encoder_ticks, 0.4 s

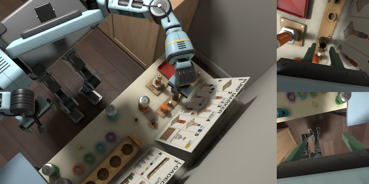R joints 24 131 36 124 139 -87 48, 333 -276 281, 0 0 -100, 0 -100 0, 110. L joints 134 30 -111 69 107 -82 128, 629 241 79, 1 0 -100, 100 4 1, 41. Torso joints 382. Base. Camera 765 -255 1328, -21 28 -94, 74 67 3
2325,3543,2455,3457,3632,1060,2591,110,3571,2392,779,2838,3266,1118,3505,41,382,0,0,2048

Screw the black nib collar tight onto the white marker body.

2324,3543,2455,3457,3632,1061,2591,110,3558,2394,778,2842,3256,1131,3508,41,382,0,0,2048
